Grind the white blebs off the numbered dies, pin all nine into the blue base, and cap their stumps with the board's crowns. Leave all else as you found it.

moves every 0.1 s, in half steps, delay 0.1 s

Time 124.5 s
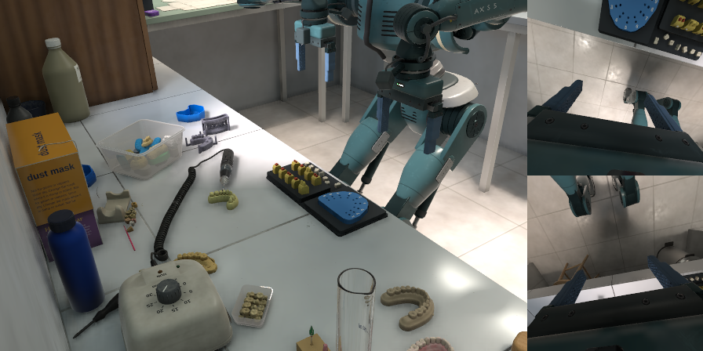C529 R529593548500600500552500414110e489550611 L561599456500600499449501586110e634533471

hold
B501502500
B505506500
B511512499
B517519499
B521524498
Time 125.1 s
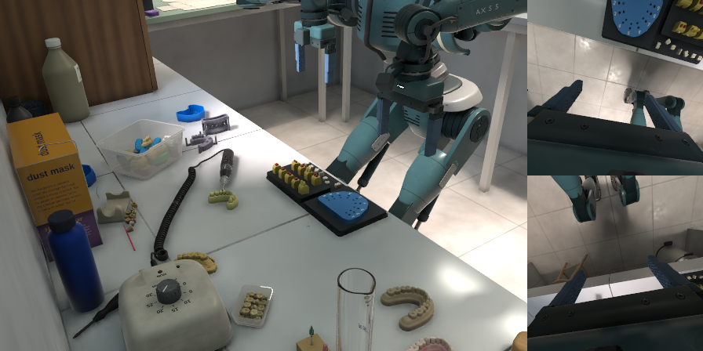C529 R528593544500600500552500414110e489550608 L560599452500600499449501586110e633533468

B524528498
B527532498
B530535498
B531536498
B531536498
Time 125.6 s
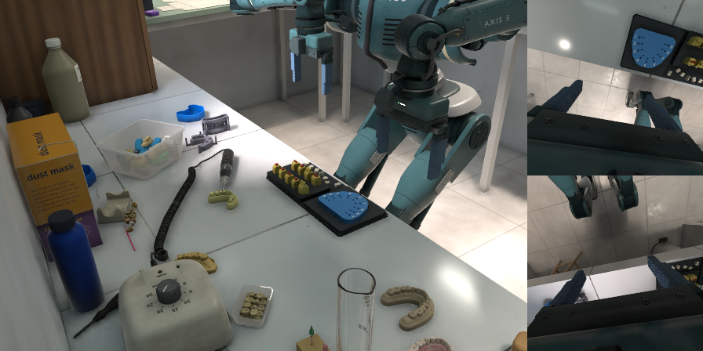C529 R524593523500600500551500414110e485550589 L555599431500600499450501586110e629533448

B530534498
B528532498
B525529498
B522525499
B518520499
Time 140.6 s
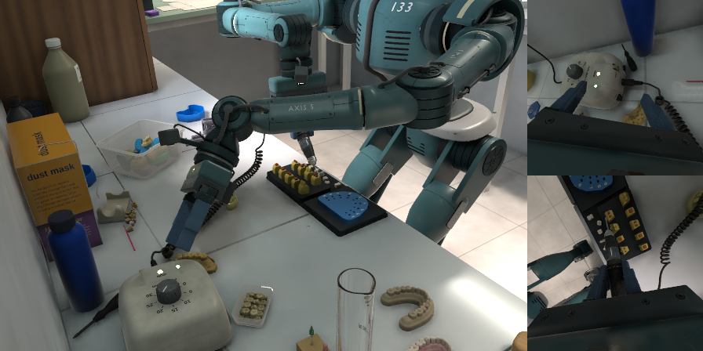C529 R515606481506598483405501470025e478557558 L460607392458566438463550578096e558567427

hold
hold
hold
hold
hold
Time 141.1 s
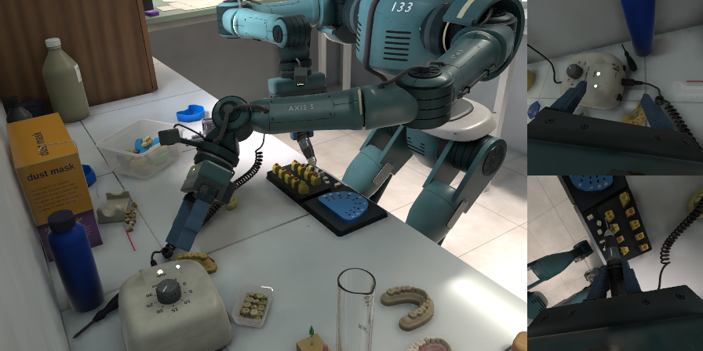C529 R515606481506598483405501470025e478558558 L460607392458566438463550578096e558567427

hold
hold
R499502499
hold
hold
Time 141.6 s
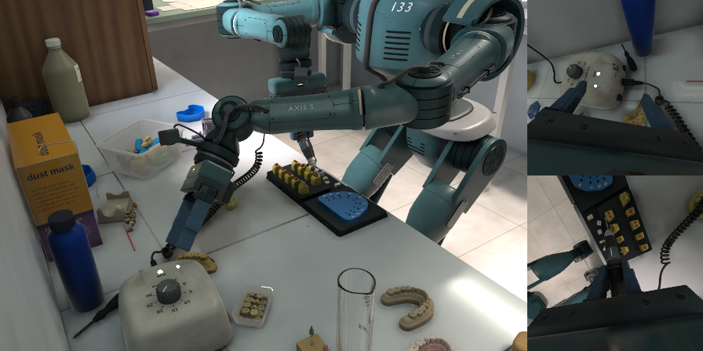C529 R515606481506598483405501470025e478558558 L460607392458566438463550578096e558567427

hold
hold
hold
hold
R499500501
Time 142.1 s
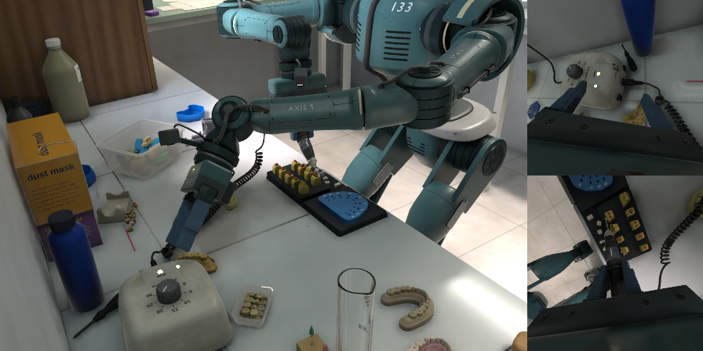C529 R515606481506598483405501470025e478558558 L460607392458566438463550578096e558567427

hold
hold
hold
hold
hold
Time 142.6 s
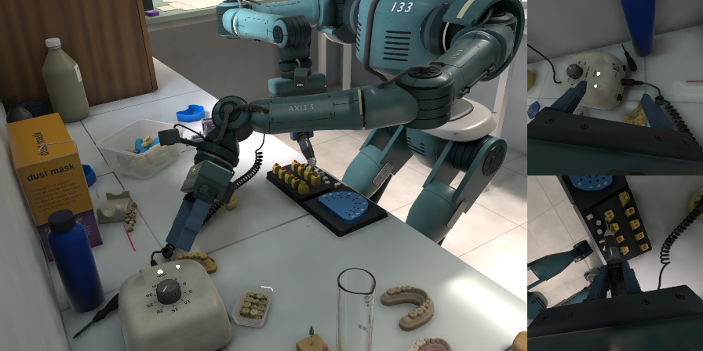C529 R515606481506598483405501470025e478558558 L460607392458566438463550578096e558567427

R500498500
hold
hold
hold
hold
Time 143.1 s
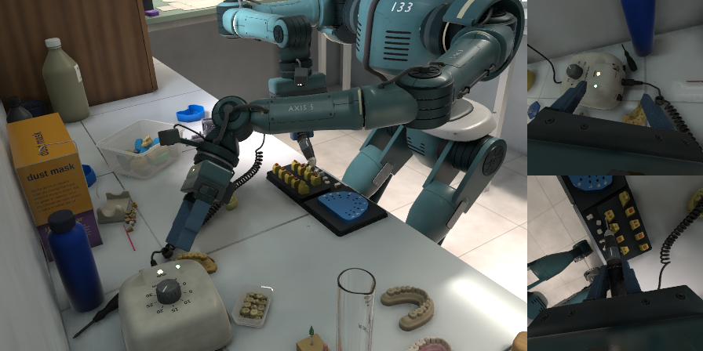C529 R515606481506598483404501470025e478558558 L460607392458566438463550578096e558567427

hold
hold
hold
hold
hold
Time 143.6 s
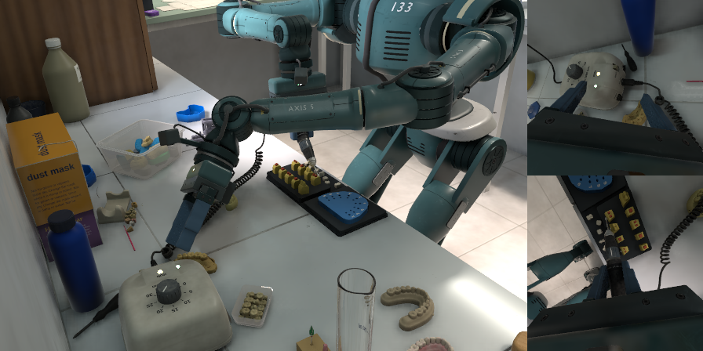C529 R515606481506598483404501471025e478558558 L460607392458566438463550578096e558567427

hold
hold
hold
hold
hold
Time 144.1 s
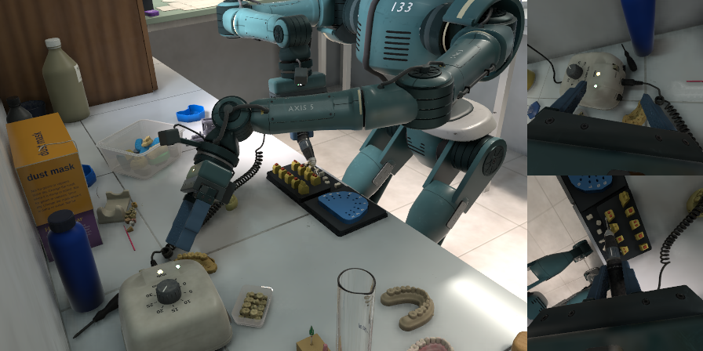C529 R515606481506598483404500471025e478558558 L460607392458566438463550578096e558567427

hold
R500500500
hold
hold
hold
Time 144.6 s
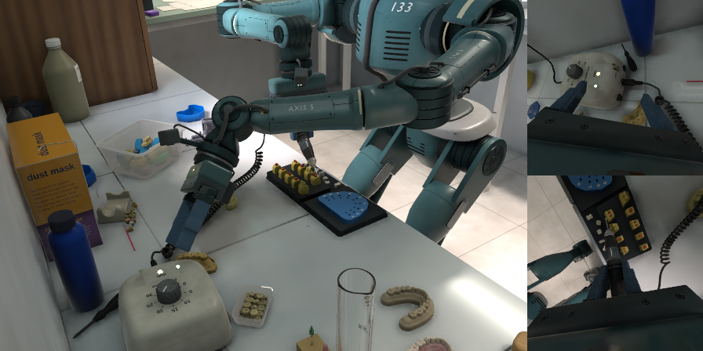C529 R515606481506598483404500471025e478558558 L460607392458566438463550578096e558567427

hold
hold
hold
hold
hold
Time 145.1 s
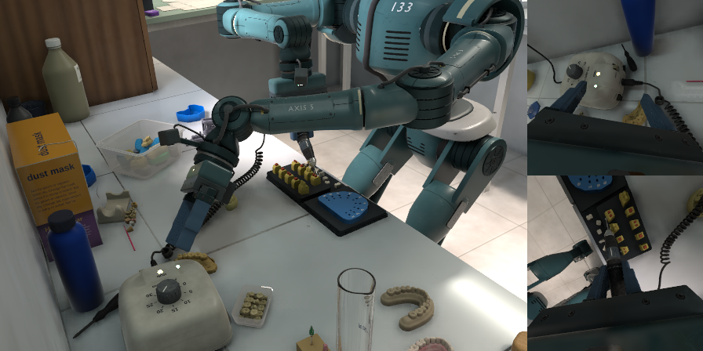C529 R515606481506598483404500471025e478558558 L460607392458566438463550578096e558567427

hold
R501498501 L499504504503504500480
R504496504 L498508510507508502461
R501492513 L498510513510508502500
R495488521 L498510513510508502460
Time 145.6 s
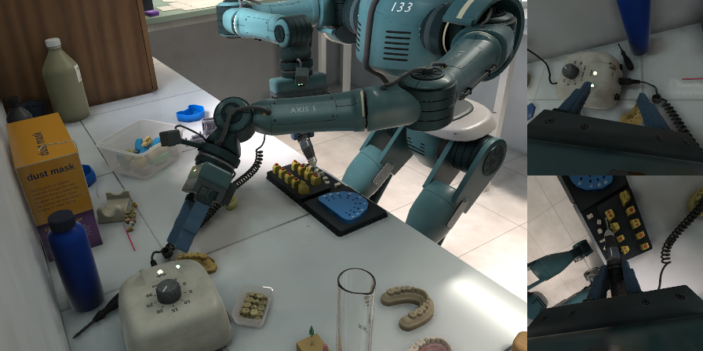C529 R516606482505598483404500471025e478558558 L460608393455568442466547581078e559567426

R491488522 L497510514510510502465
R493490518 L498510513510510502460
R497494511 L498510513510508502463
L498510513510508502460e503498494
L498510513508508500463
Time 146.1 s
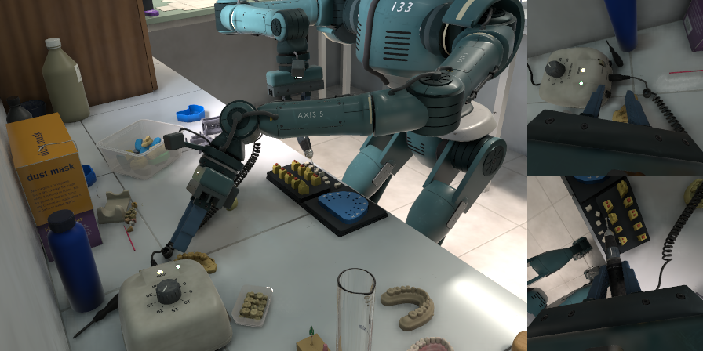C529 R514604486505598483404500471025e477557563 L459611397450572452472539588033e561568424

L500508511507508502500
hold
L500502503503502500500
hold
hold
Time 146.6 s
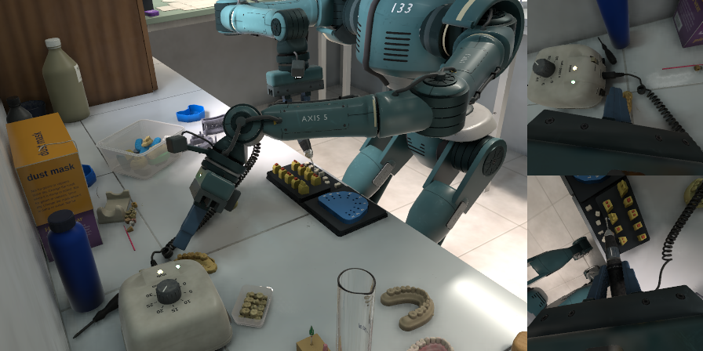C529 R514604486505598483404500471025e477557563 L459613399447574458476535591000e563568423

hold
R496502499
R493506498
R493508498
R496506499
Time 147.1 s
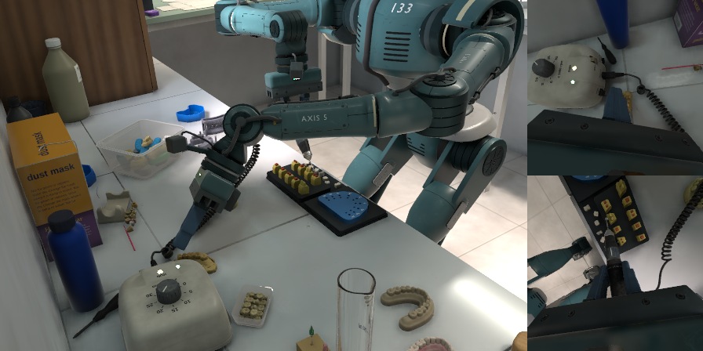C529 R513605486505598483404500471025e477557563 L459613399447574458476535591000e563568423

R497506497
R497506497
hold
R497502500
hold
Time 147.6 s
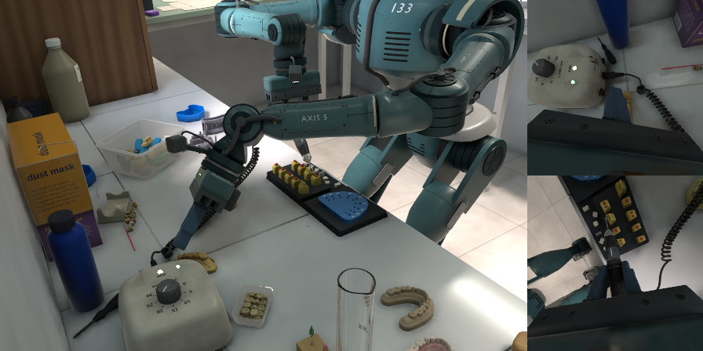C529 R513606485506598483405501470025e477558563 L459613399447574458476535591000e563568423

hold
hold
hold
hold
hold
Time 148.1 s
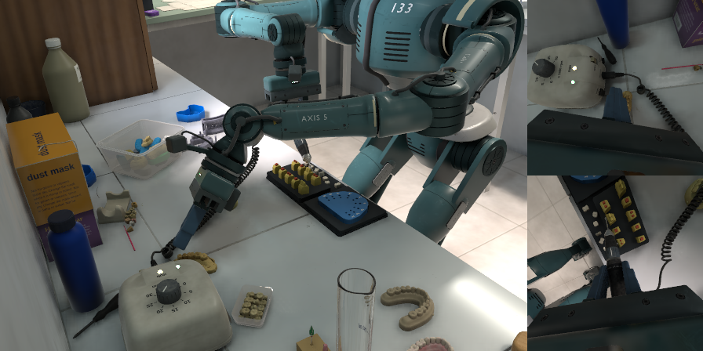C529 R513606485506598483405501470025e477559563 L459613399447574458476535591000e563568423

hold
hold
hold
hold
hold
